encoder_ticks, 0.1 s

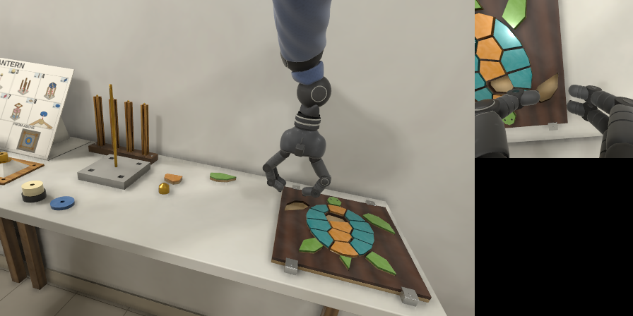R joints -18 115 -18 80 -58 29 27, 521 -957 60, -2 0 -100, 47 88 -1, 45, tips 0 -35 159, 15 33 160, -15 33 161. Torso joints 638. Base. Camera -91 -711 409, 91 -13 -39, -9 -99 11
1843,3356,1845,2958,1391,2376,2351,45,0,-35,159,15,33,160,-15,33,161,638,0,0,2048

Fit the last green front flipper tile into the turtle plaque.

1803,3393,1857,2991,1446,2390,2180,46,0,-35,159,15,33,161,-15,34,160,638,0,0,2048
